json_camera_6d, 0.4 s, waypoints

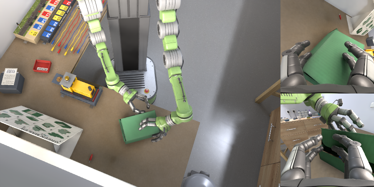R 30 88 1422, 76 64 -15, -65 72 -24, 26, tips 18 -20 146, 18 22 148, -18 20 147, -18 -20 146. L 40 216 1383, -74 47 48, -66 -66 -37, 92, tips 18 54 147, 18 -54 147, -18 -54 146, -18 54 147. Base. Camera 2281, 2 -38 -92
{"right": {"position": [0.030, 0.088, 1.422], "rotation": [0.044, -0.280, -0.959, -0.653, 0.718, -0.240], "gripper": 0.026, "thumb": [0.018, -0.020, 0.146], "index": [0.018, 0.022, 0.148], "middle": [-0.018, 0.020, 0.147], "ring": [-0.018, -0.020, 0.146]}, "left": {"position": [0.040, 0.216, 1.383], "rotation": [-0.144, 0.595, -0.791, -0.656, -0.656, -0.373], "gripper": 0.092, "thumb": [0.018, 0.054, 0.147], "index": [0.018, -0.054, 0.147], "middle": [-0.018, -0.054, 0.146], "ring": [-0.018, 0.054, 0.147]}, "base": [0.000, 0.000, 0.000]}

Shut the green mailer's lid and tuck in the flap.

{"right": {"position": [0.028, 0.090, 1.437], "rotation": [0.033, -0.326, -0.945, -0.652, 0.709, -0.267], "gripper": 0.026, "thumb": [0.018, -0.019, 0.146], "index": [0.018, 0.022, 0.147], "middle": [-0.018, 0.025, 0.147], "ring": [-0.018, -0.019, 0.146]}, "left": {"position": [0.039, 0.212, 1.387], "rotation": [-0.162, 0.497, -0.853, -0.677, -0.684, -0.270], "gripper": 0.092, "thumb": [0.018, 0.053, 0.147], "index": [0.018, -0.054, 0.147], "middle": [-0.018, -0.048, 0.146], "ring": [-0.018, 0.053, 0.147]}, "base": [0.000, 0.000, 0.000]}
